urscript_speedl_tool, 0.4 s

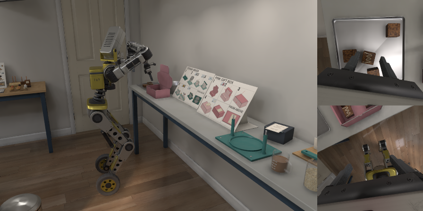R -230 376 2203, 0 100 0, 25 0 -97, 110. L -78 554 2634, 32 95 4, 13 0 -99, 58. Base. Camera 632, 0 31 95, 100 1 0

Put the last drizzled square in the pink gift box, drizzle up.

speedl(in_tool([0.000, 0.000, 0.000, 0.00, 0.00, 0.00]), a=5) # right
rq_move(0) # right
speedl(in_tool([-0.055, -0.002, 0.078, -0.01, 0.00, 0.02]), a=5) # left
rq_move(130) # left
set_base([0.000, 0.000, 0.000])
